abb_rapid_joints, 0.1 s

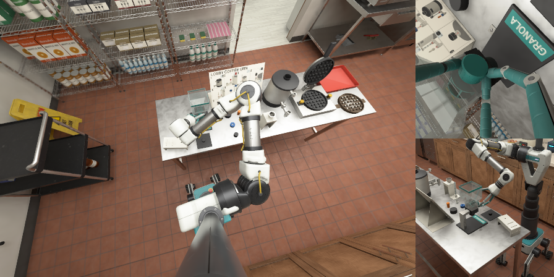R joints 117 21 -122 128 70 -96 13, 571 -120 158, 51 -47 -72, 10 86 -50, 24, tips 0 -46 198, 7 1 200, 2 2 199. Torso joints 306. Camera 86 -24 1005, 34 -12 -93, -33 -94 0
MoveAbsJ [117.4,20.6,-121.8,127.8,69.7,-95.9,12.9], vmax, fine, tool0;
g_MoveTo 24.1;
Set_thumb [0.0,-45.5,198.0];
Set_index [7.2,1.1,200.1];
Set_middle [1.7,1.9,198.5];
Set_torso [306.1];

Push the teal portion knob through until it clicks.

MoveAbsJ [117.4,20.9,-122.1,128.0,68.7,-95.7,12.2], vmax, fine, tool0;
g_MoveTo 64.5;
Set_thumb [0.0,0.1,185.4];
Set_index [-49.8,-29.3,158.5];
Set_middle [49.8,-28.8,159.4];
